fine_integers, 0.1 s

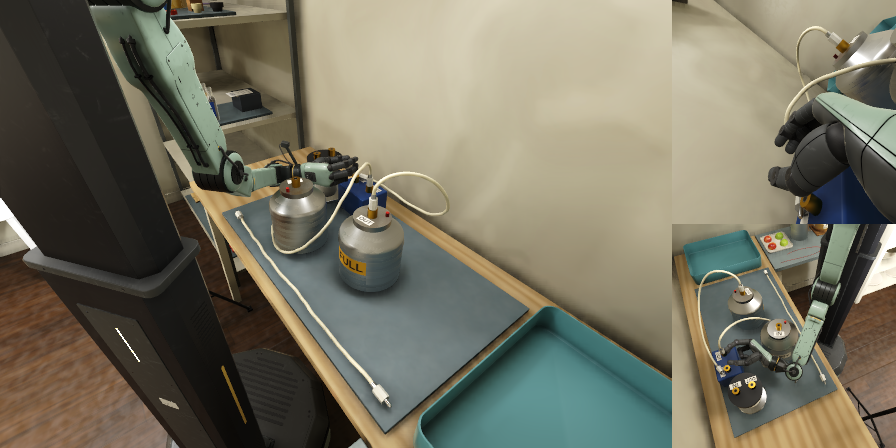R 571 -221 209, 72 -70 6, -70 -71 10, 32, tips 19 31 148, 30 82 150, 8 82 150, -13 48 80. Base. Camera -400 -474 712, 76 24 -61, 29 -96 -2
57144,-22127,20938,17082,-5922,17444,3160,1908,3096,14843,3049,8160,15022,799,8171,14966,-1311,4828,7989,0,0,0

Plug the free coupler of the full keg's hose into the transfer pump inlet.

55846,-21763,22300,15775,-7408,18373,3222,1918,3049,14847,3046,8179,15021,796,8191,14964,-1305,4882,7953,1,0,3
